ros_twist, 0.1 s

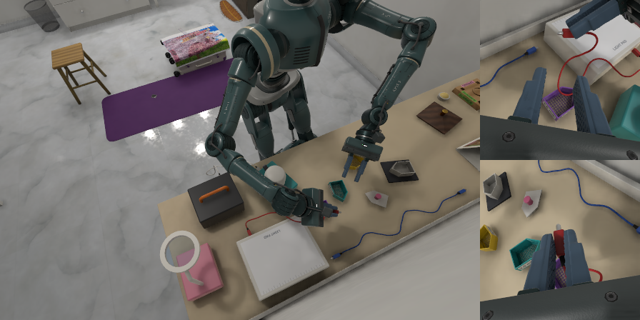R 557 -321 184, 46 66 -59, 68 -70 -24, 11. L 519 -195 214, 37 -78 -50, -91 -42 0, 30. Base. Camera 594 -682 962, -42 29 -86, 63 77 -6

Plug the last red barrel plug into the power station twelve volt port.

right_twist: {linear: {x: 0.000, y: 0.000, z: 0.000}, angular: {x: 0.00, y: 0.00, z: 0.00}}
right_gripper: {position: 0.000}
left_twist: {linear: {x: 0.000, y: 0.000, z: 0.000}, angular: {x: 0.00, y: 0.00, z: 0.00}}
left_gripper: {position: 0.030}
cmd_vel: {linear: {x: -0.025, y: -0.085}, angular: {z: -0.52}}
